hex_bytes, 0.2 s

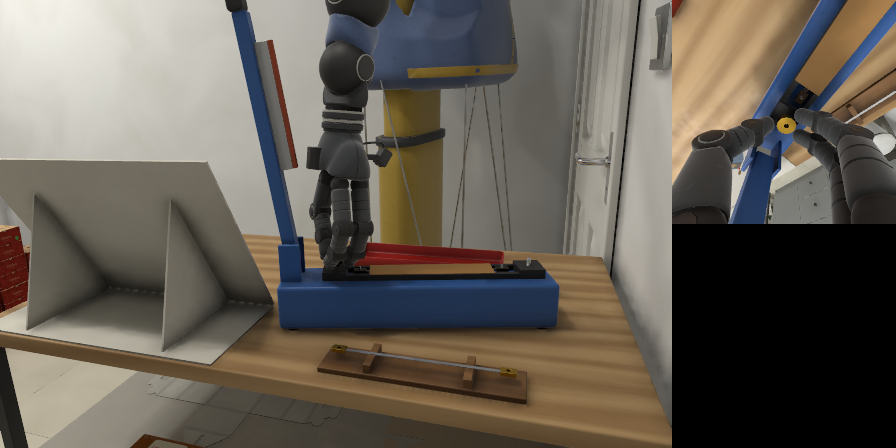R -14 246 739, -11 99 -6, 42 -1 -91, 25, tips 0 -24 177, 15 23 178, -15 23 178. Base. Camera 356, -1 27 96, 100 4 0

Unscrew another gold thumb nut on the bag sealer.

80680E8028947FBC7AD60800800800800800800800800800800800800
